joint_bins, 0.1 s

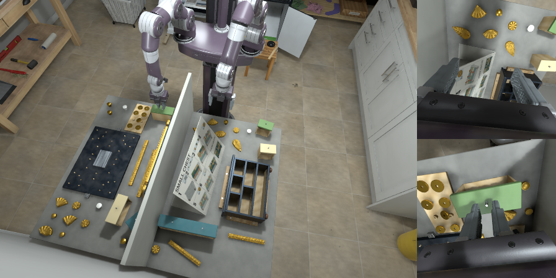R joints 11 42 31 101 1 4 -15, 385 -250 131, 1 0 -100, -6 100 0, 22. L joints -12 26 9 108 0 37 12, 432 109 326, 0 0 -100, 0 100 0, 94. Torso joints 920. Base. Camera 1153 195 1255, -48 -9 -87, -24 97 3

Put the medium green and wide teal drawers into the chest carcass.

128 132 129 124 130 126 126 60 128 128 128 128 128 128 128 255 128 128 128 128
